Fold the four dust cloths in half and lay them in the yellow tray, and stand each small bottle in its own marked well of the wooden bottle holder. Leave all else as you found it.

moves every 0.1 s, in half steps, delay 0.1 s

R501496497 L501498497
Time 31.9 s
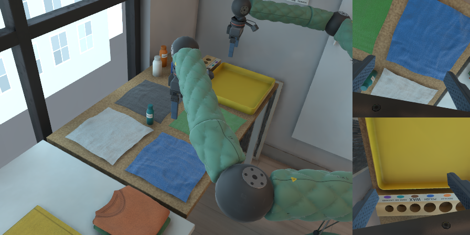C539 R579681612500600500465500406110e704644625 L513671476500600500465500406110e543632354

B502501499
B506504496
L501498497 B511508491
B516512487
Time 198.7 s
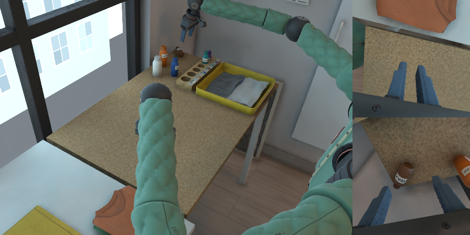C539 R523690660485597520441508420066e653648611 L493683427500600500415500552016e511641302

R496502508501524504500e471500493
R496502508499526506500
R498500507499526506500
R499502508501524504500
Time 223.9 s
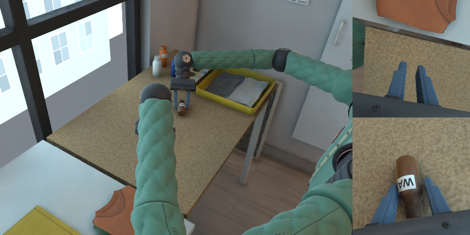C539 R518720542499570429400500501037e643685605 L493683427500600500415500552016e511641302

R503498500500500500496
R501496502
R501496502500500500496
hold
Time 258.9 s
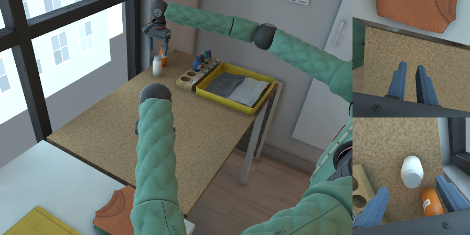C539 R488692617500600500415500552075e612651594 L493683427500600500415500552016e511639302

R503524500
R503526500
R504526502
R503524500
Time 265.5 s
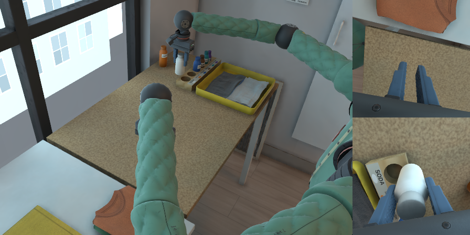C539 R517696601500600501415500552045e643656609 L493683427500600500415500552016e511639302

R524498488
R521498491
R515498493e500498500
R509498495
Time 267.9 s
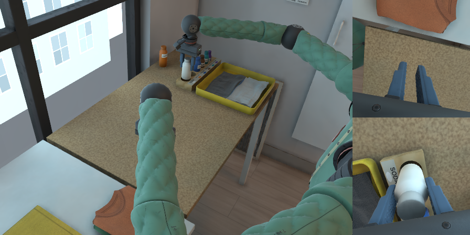C539 R524699597500600500415500552045e650657611 L493683427500600500415500552016e511639302

R503502497
R503504500
R503504500
R502502499
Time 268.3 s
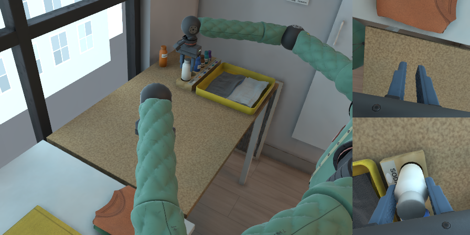C539 R524701596500600500415500552045e650658611 L493683427500600500415500552016e511639302

R502502499
R503502500
R503504500
R503506500
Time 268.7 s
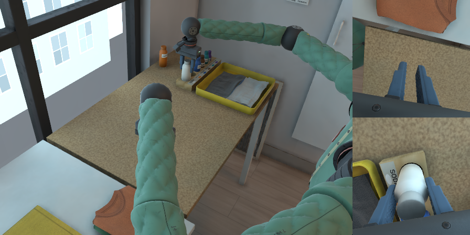C539 R524702596500600500415500552045e650659611 L493683427500600500415500552016e511639302

R502508499
R503506500
R503506500
R503508500
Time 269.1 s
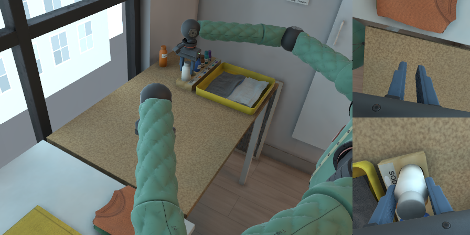C539 R524704596500600500415500552045e650660611 L493683427500600500415500552016e511639302

R502508499
R502506499
R503506500
R503504500
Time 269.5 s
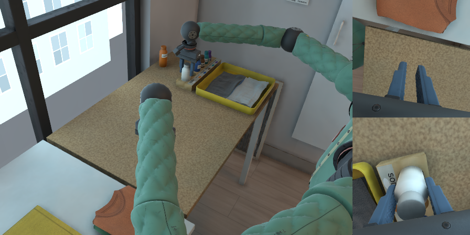C539 R524707596500600500415500552045e650661611 L493683427500600500415500552016e511639302

R503502500
R503500500
R503500500
R502500499
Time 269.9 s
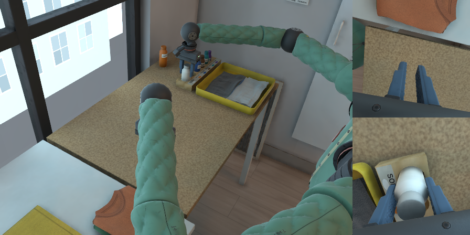C539 R524708596500600500415500552045e650661611 L493683427500600500415500552016e511639302

hold
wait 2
R501498502500500500524
hold
R503498500
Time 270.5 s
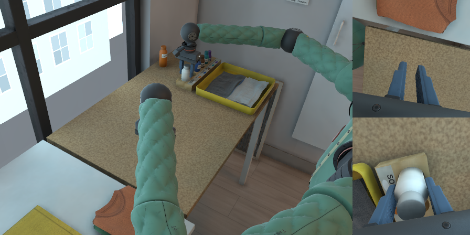C539 R524708596500600500415500552045e650662611 L493683427500600500415500552016e511639302

hold
hold
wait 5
R503494500
R503490500
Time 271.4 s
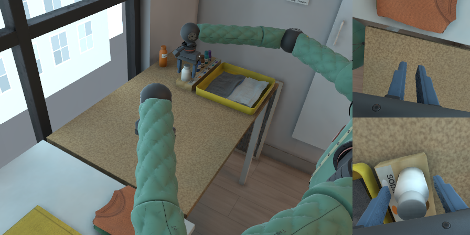C539 R524708596500600500415500552069e650662611 L493683427500600500415500552016e511639302

R503480500
R503470500
R502464499
R502462499e481484495
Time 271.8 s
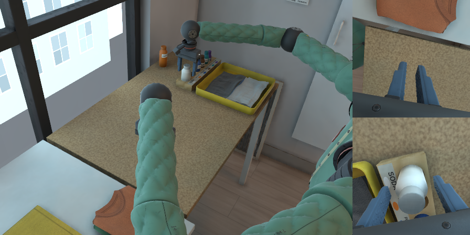C539 R524705596500600500415500552069e650660611 L493683427500600500415500552016e511639302

R503462500e483484496
R503462500e486486496 Le494504508
R503466500
R501462502
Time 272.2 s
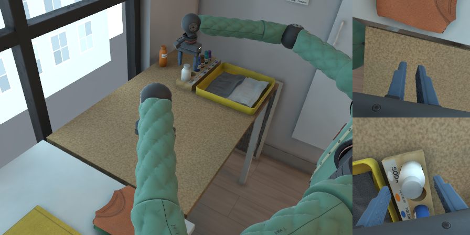C539 R524697596500600500415500552069e649656611 L493683427500600500415500552016e511639302

R500464500
R503478500
R504488502
R503494500
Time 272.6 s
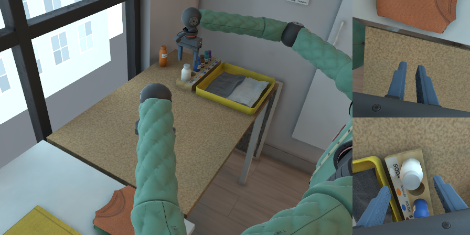C539 R524691596500600500415500552069e649654610 L493683427500600500415500552016e511639302

hold
hold
hold
R503496503
R499496506
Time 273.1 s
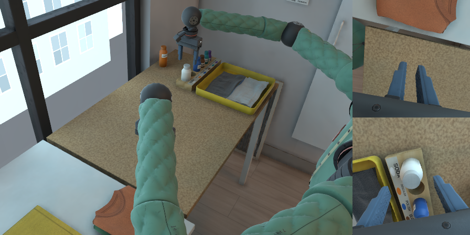C539 R524690596500600500415500552069e649654610 L493683427500600500415500552016e511639302

R496494511
R493492516
R488490523
R483490527
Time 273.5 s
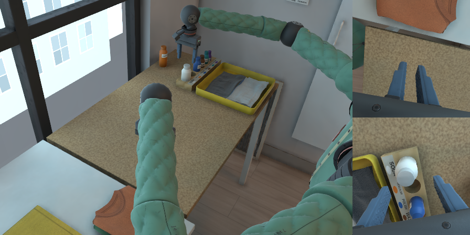C539 R522689600500600500415500552069e647653610 L493683427500600500415500552016e511639302

R483488530
R483488532
R483488535
R481488537e466490487
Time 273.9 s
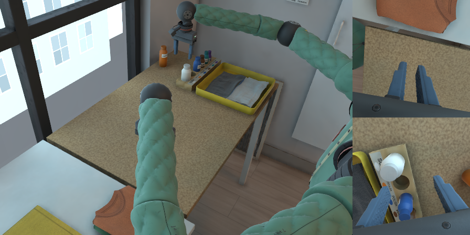C539 R518688606500600500415500552069e644653609 L493683427500600500415500552016e511639302

R480488535
R481490534
R483496535
R484498537
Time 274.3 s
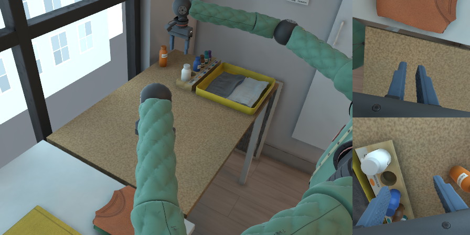C539 R513686614500600500415500552069e639650607 L493683427500600500415500552016e511639302

R484500537
R484500537
R483500535
R483500535
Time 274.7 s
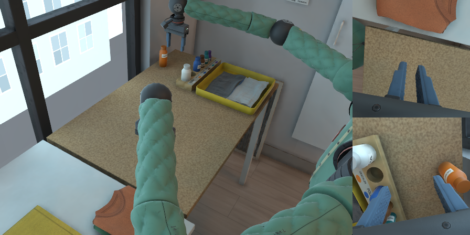C539 R509686622500600500415500552069e634650605 L493683427500600500415500552016e511639302

R482502538
R482502538
R483500535
R484500537e448492475
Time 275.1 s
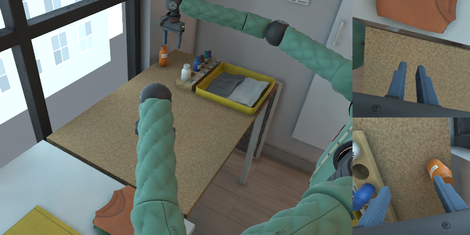C539 R504687630500600500415500552069e628650602 L493683427500600500415500552016e511639302

R486500533
R487498531
R490500526
R493498519
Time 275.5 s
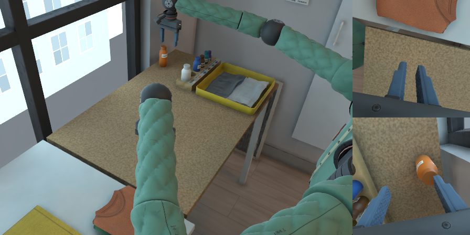C539 R500688638500600500415500552069e621648599 L493683427500600500415500552016e511639302

R496498514
R498498510
R497500505
R494502505
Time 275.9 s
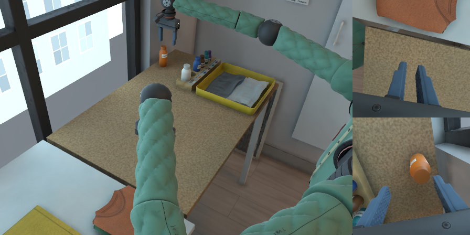C539 R498688641500600500415500552069e618648597 L493683427500600500415500552016e511639302

R492502506
R492500506
R494498505
R495496504
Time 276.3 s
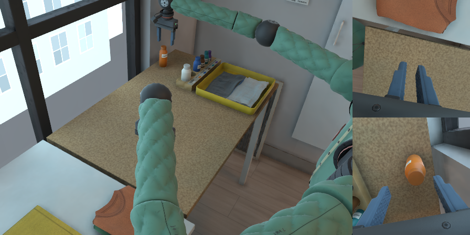C539 R496689642500600500415500552069e614648595 L493683427500600500415500552016e511639302

R498496504500500500500
R500498503
R500498503
R500498503
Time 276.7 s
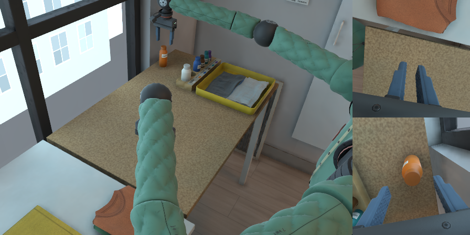C539 R495689643500600500415500552069e612647593 L493683427500600500415500552016e511639302

hold
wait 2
R504500499
R503506497
R502512499
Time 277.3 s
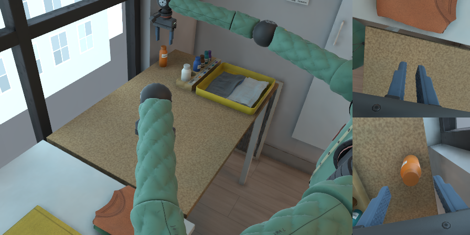C539 R495689643500600500415500552069e611647593 L493683427500600500415500552016e511639302

R503518500
R504522499
R506526498
R503526497
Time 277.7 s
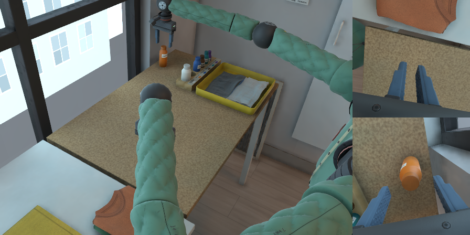C539 R494693643500600500415500552069e611649593 L493683427500600500415500552016e511639302

R503528497
R503528497
R504526499
R504528499
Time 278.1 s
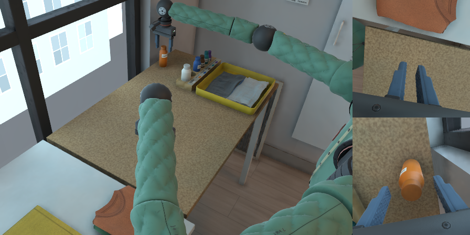C539 R494700642500600500415500552069e612653594 L493683427500600500415500552016e511639302

R504528499e479514484
R504524499
R503516500
R503512497
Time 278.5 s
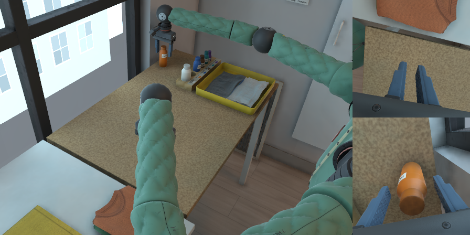C539 R495706642500600500415500552069e613656594 L493683427500600500415500552016e511640302

R504508499
hold
hold
hold
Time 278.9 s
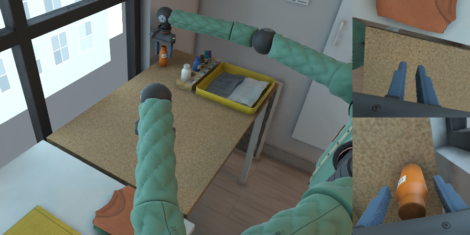C539 R494709642500600500415500552069e613657594 L493683427500600500415500552016e511640302

R503498497500500500496
hold
R504498499500500500496
hold
R503496500501500502496
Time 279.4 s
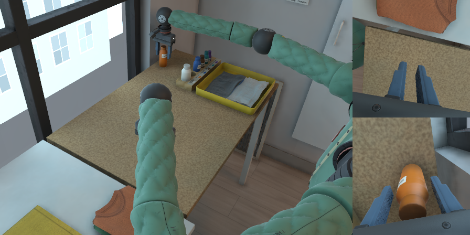C539 R494709642500600500415500552061e613657594 L493683427500600500415500552016e511640302

hold
R504496499500500500496
hold
R503498500498500501496
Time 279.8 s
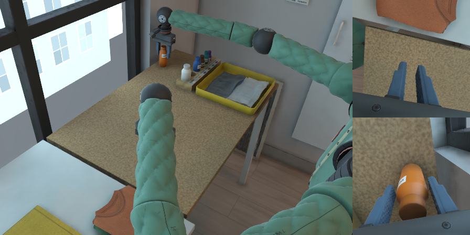C539 R495709642500600500415500552053e613657594 L493683427500600500415500552016e511640302

hold
R504498499500500500496
hold
R503496500500500500496
